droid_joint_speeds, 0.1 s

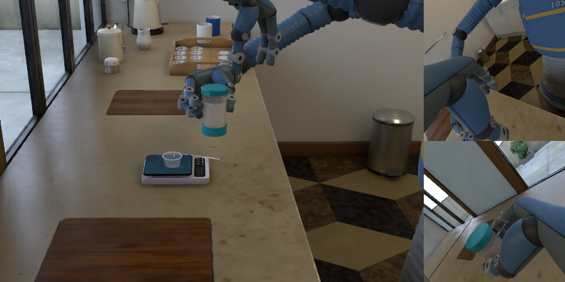R joints 74 52 81 77 6 -35 -31, 767 -189 147, -17 95 -27, 98 17 -1, 63, tips 25 27 198, 41 115 200, 10 116 200, -19 69 90. L joints 103 10 88 56 -44 -90 -80, 670 -45 324, 3 0 -100, 63 78 1, 104, tips 27 -10 198, 42 -140 200, 11 -140 200, -19 -65 107. Torso joints 340. Camera 804 1406 717, -2 -92 -39, -100 2 0

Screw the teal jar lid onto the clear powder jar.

[-0.16, -0.12, 0.02, -0.40, 0.08, -0.21, -0.10, 0.69, 0.000, 0.000, 0.000, 0.000, 0.000, 0.000, 0.000, 0.000, 0.000, 0.000, 0.000, 0.000, 0.00, 0.00, 0.00, 0.00, 0.00, 0.00, 0.00, 0.32, 0.000, 0.000, 0.000, 0.000, 0.000, 0.000, 0.000, 0.000, 0.000, 0.000, 0.000, 0.000, 0.000]
